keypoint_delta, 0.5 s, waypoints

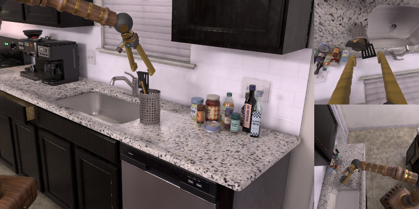R -74 376 1777, 27 81 52, -84 -7 54, 94. Camera 684, 0 31 95, 100 -1 0

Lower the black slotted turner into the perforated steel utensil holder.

R485434471500500501500500501
